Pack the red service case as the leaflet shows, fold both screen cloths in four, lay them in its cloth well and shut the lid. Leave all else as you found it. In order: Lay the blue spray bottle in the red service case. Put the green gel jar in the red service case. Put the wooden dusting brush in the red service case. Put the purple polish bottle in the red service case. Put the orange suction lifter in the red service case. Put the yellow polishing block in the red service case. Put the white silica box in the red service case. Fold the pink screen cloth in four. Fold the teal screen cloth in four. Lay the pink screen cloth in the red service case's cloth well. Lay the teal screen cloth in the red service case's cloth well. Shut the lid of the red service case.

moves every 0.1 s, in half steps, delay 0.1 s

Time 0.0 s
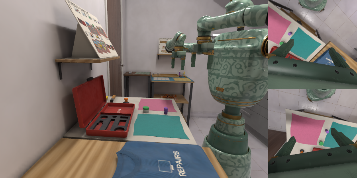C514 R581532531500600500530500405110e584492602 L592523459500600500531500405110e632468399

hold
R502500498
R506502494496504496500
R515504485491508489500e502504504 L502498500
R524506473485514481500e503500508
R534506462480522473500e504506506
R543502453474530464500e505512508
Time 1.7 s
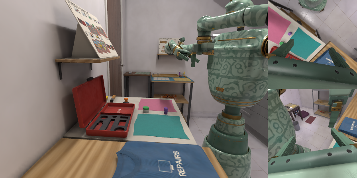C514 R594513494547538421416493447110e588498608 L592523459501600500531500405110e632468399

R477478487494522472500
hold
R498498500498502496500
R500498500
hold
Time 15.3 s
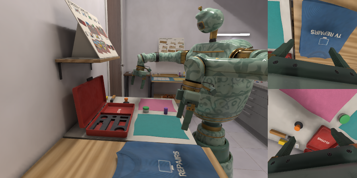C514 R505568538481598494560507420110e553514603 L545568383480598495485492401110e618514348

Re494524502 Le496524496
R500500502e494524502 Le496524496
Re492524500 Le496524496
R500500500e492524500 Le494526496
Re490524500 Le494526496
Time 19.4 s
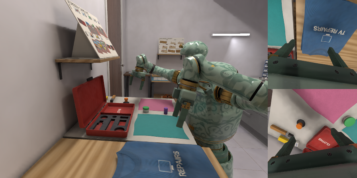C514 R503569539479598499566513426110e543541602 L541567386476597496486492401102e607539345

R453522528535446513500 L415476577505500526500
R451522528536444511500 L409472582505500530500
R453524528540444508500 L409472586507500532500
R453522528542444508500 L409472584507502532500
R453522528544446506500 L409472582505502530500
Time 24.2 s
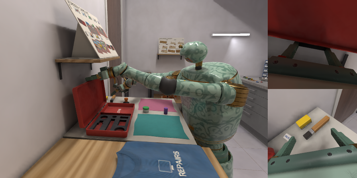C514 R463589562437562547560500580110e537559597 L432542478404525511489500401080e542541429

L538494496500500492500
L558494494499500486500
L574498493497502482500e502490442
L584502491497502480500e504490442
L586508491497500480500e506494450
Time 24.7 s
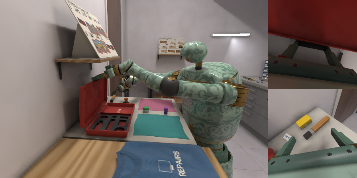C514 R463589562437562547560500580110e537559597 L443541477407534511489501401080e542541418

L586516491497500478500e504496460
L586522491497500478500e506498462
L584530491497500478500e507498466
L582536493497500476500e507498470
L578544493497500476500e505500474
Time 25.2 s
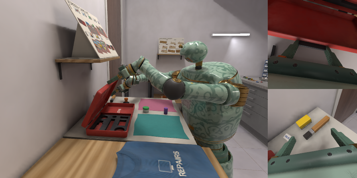C514 R463589562437562547560500580110e537559597 L466547475415551510489501401080e543540406

Re498494500 L576550493497500476500e505502476
L570556493497500476500e505504480
L566562493497500476500e505506482
L560570494497500476500
L554574496497500476500
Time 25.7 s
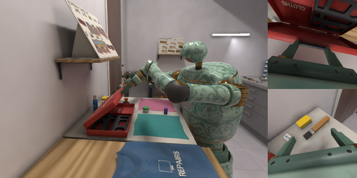C514 R463588562437562547560500580110e537558597 L484560473426566509489500401080e545542400

L544576496497500476500
L536576497497500476500
L526572497497500478500
L516558499497500482500
L508544500497500486500
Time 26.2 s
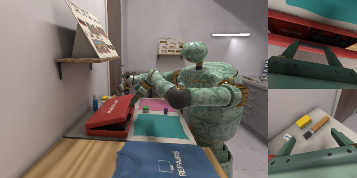C514 R463588562437562547560500580110e537558597 L497582471442581507489500401080e545548397

L504534500500500490500
L500520500
L498508500
hold
hold
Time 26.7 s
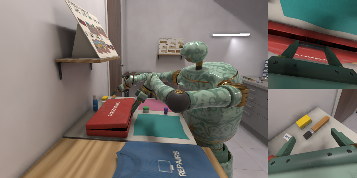C514 R463588562437562547560500580110e537558597 L499589471447585506489500401080e545551397

R491496482500500500460
R482494461500500500460
R471492435500500500460
R463490417500500500478
R458488404
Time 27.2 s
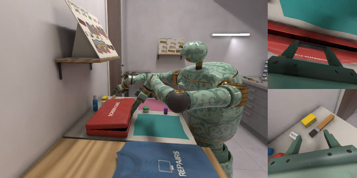C514 R459587553437562547560500580069e531559590 L499589471448585506489500401080e545551397

R456486398500500502500
R456484396
R454484394
R454486396
R456486398500498502500
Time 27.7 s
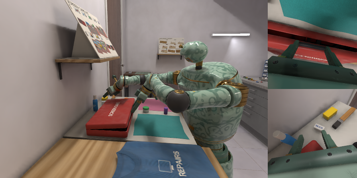C514 R449584528437562547560500580056e515560563 L499589471448585506489500401080e545551397

R463488413
R469492435
R473504467
R476512493
R484508503
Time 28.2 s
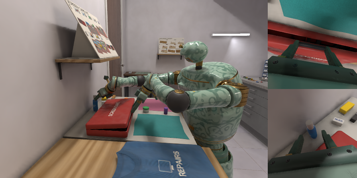C514 R438582505437562547560500580056e511557540 L499589471448585506489500401080e545551397

R496502502
hold
R500500502
hold
R496508506
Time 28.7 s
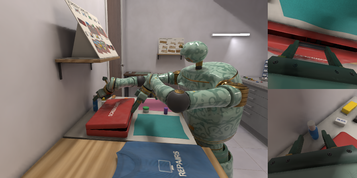C514 R435583505437562547559500580056e511558539 L499589471448585506489500401080e545551397

R490518512
R483524521
R479526523
R481522519
R485516515
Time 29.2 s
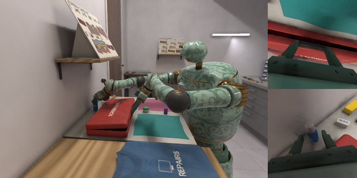C514 R433587508437562547560500580056e511559540 L499589471448585506489500401080e545551397

R490508506
hold
hold
hold
R502500502500500500467
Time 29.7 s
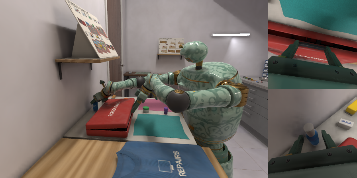C514 R430591511436561547559500580056e511560540 L499589471448585506489500401080e545551397

hold
hold
hold
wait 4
R500500498
hold
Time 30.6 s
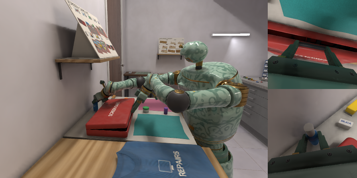C514 R430591511437561547559500580032e511560541 L499589471448585506489500401080e545551397

hold
hold
R500482502
R500458502
R502430502
R504418506e498458506
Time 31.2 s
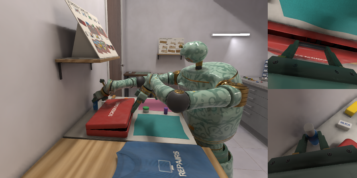C514 R430586511436562547559500580032e511558541 L499589471448585506489500401080e545551397

R515432523
R530456545
R545478568
R557494586
R566502597
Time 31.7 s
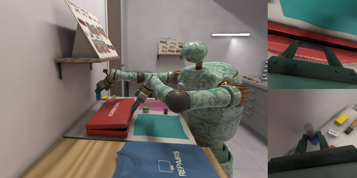C514 R436572520436562546559501581032e512553553 L499589471448585506489500401080e545551397

R568504599
R566504597
R566504595
R564504594
R559504586
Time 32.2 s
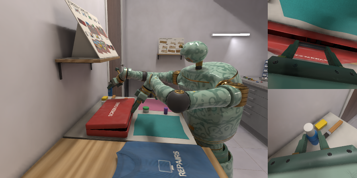C514 R452572543436561546559501581032e524555582 L499589471448585506489500401080e545551397

R547504566
R532502545
R515502523
hold
hold
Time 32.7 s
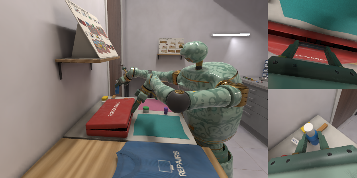C514 R465573562436561546559501581032e537554597 L499589471448585506489501401080e545551397

hold
L490482502498500504500
L484462503498500510500
R502498502 L474440503501500518500
L468428503501500522500
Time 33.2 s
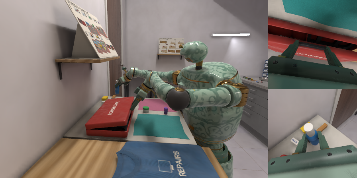C514 R465573562436561547559500580032e537554597 L498584471445583506489500401080e545549398

L458420504501500524500
L452420504501500524500
L446422504501500524500
L440426506501500524500
L434432507503500526500
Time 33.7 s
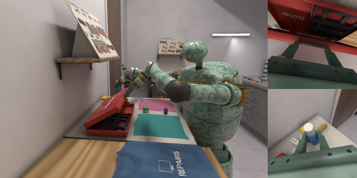C514 R465573562436561547559500580032e537554597 L487563473430571508489500401080e545541399

L430438507503500526500
L424446507501500524500
L420452509499500524500
L418460509501502524500
L416468509501502524500
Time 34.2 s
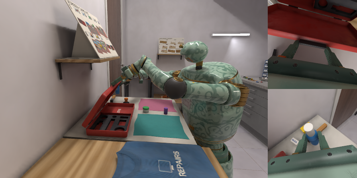C514 R465573562436561547559500580032e537554597 L470548474418556509489500401080e543539406

L412474509499500524500
L410482512501502524500
L412490512501500524500
R500500500 L416498511501500520500
L430504509501500516500
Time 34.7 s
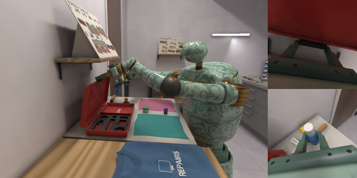C514 R465573562436561547559500580032e537554597 L447541477408537511489500401080e542541417

L444508508499500514500
L458508506498500510500
L468508505498500508500
L482506503
hold
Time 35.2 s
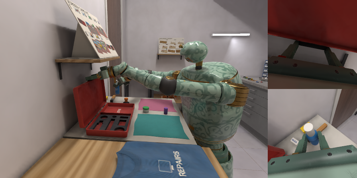C514 R465573562436562547559500580032e537554597 L431541479404524511489501401080e542542429

L500504502
hold
hold
L502498500500500500500
hold
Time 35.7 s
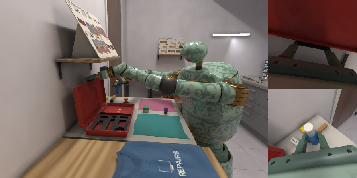C514 R465573562436562547559500580032e537554597 L431541479404524511489501401080e542542431

hold
hold
L502496500
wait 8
L502498500500500500516
hold
hold
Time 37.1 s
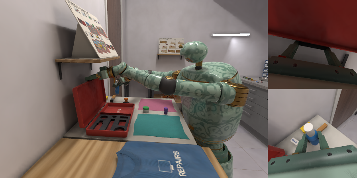C514 R464573562436562547559500580032e537554597 L431541479404525511489501401084e542542431

hold
L502500500
hold
L510498500
L526498499498500500500
L550494490498500498500
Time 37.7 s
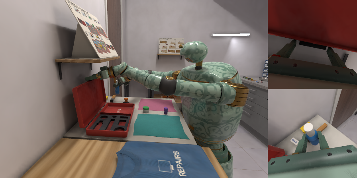C514 R464573562436562547559500580032e537554597 L433541479404525511489500401096e542542429

L577490479498500496500
L592496460498500490500e506508402
L592510438497500480500
L589522424495500474500
L587528420495500470500
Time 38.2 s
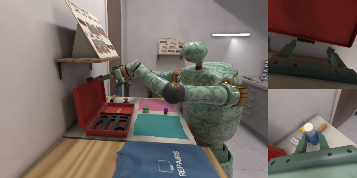C514 R465573562436562547559500580032e537554597 L452541470406532510489499401096e543545407

L585528421495498470500e529492417
L587526418493498470500e535484419
L589526418493498470500e541486422
L589526418495498470500e547484424
L589528418495498470500
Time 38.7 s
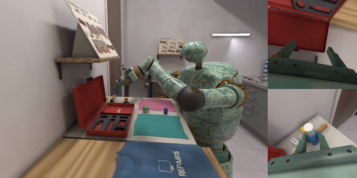C514 R464573562436562547559500580032e537554597 L478549446419558507489496401096e551544383

L589528418495500468500
L589528418495500468500
L591526418495498470500
L591526418495498470500
L591524418495500468500
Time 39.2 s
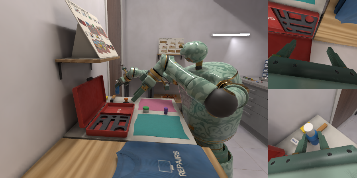C514 R465573562436562547559500580032e537554597 L502557423437577503489494401096e568540363

L591524418495500468500
L591524418493498470500
L591524420493498470500
L593524418495500468500
L589524420497500470500
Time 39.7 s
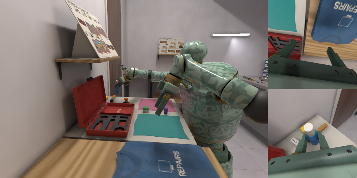C514 R465573562436562547559500580032e537554597 L526564400460591498487492401096e590539350

L585522425495498472500
L575518435495498476500
L556512452497500480500
L533506471497500486500
L514502487
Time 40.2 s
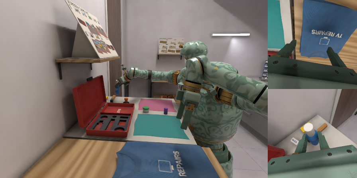C514 R465573562436561547559500580032e537554597 L545569383480598495486491401096e610541345

hold
hold
R499502478492502498500
R494506452480506495500 L502500500
R491512418466510493500
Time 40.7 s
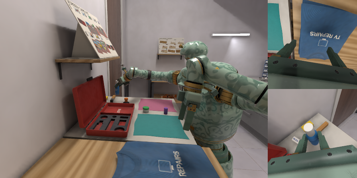C514 R464573560437563545560502580032e536554596 L546569382481598494486491401096e611541345

R490516392454514492500
R487518378448516490500
R487518372445518488500
R487516370445518486500
R487514368447520486500
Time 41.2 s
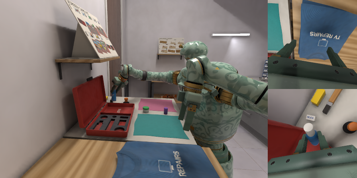C514 R461578527451585518573529561032e522553580 L546569382481598494486491401096e611541345

R489516368447520484500
R489514368447520482500
R487514370449522478500
R487512370451522476500
R489512368451522476500
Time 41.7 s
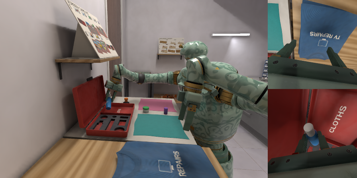C514 R457583490469593483590535527032e514556559 L546569382481598494486491401096e611541345

R489510368453522474500
R487510368453522472500
R487510372455520472500
R490512390461518476500
R491516416469516481500
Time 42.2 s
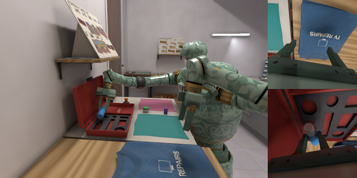C514 R454586455487585449599513498032e512560533 L546569382481598494486491401096e611541345

R494528452482510489500
R497536482492504496500
R498524498
hold
hold
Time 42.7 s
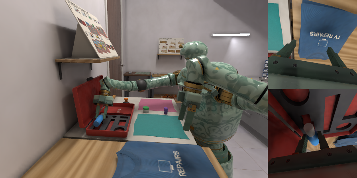C514 R452593445490579440599505490032e513563524 L546569382481598494486491401096e611541345

R500498500
hold
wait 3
R502498502
R502496502
hold
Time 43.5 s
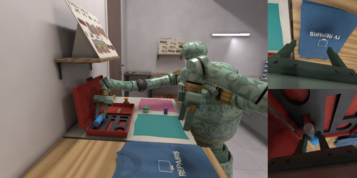C514 R452593445490579440599505490032e513563524 L546569382481598494486491401096e611541345

hold
hold
R494508498498500500500
R490518496496500500500
R492522496
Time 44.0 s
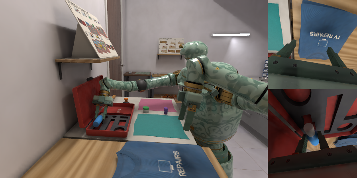C514 R451594445490579439599505490032e514563523 L546569382481598494486491401096e611541345

R494518500
R498514500
R500512500
R502508500
hold
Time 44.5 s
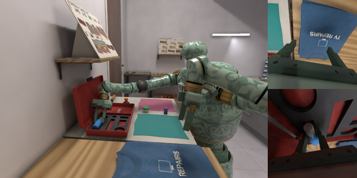C514 R450599445490578439599505490032e514565521 L546569382481598494486491401096e611541345

hold
hold
R500498500498500500511
hold
R502498502500500500500
hold
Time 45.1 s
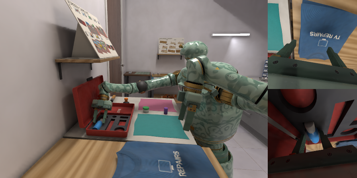C514 R450599445490578438599505490043e514565521 L546569382481598494486491401096e611541345

hold
hold
R502488504
R502470512
R515458523506498500500
R536456539514498501500
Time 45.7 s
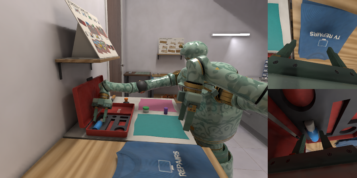C514 R451598445490578438599505490043e514565523 L546569382481598494486491401096e611541345

R560466554524496501500
R587484567534494501500e491490576
R601498572540492500500
R605502574544492500500
R605500574544492498500
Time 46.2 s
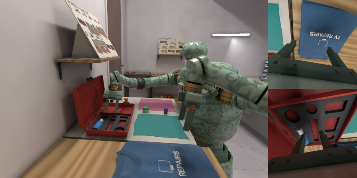C514 R469590461491591459600508496043e512563541 L546569382481598494486491401096e611541344

R605498576544492498500
R603498578544490496500
R603496576544490494500
R605494576544492496500
R605494576546492496500
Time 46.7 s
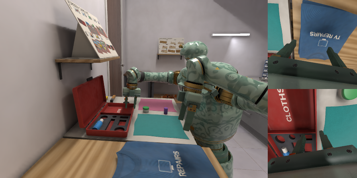C514 R494590479492599493600508506043e512549553 L546569382481598494486491401096e611541344

R597494570542492494500
R584494561536494495500
R562502548528496495500e506464490
R533514533516498497500e500498498
R515518519508498498500
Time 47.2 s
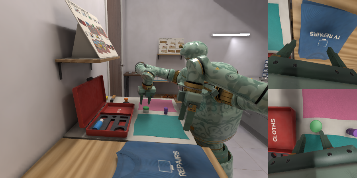C514 R521589498494595530599502515043e514533553 L546569382481598494486491401096e611541345

hold
hold
R502500500
hold
R500506502500500500518
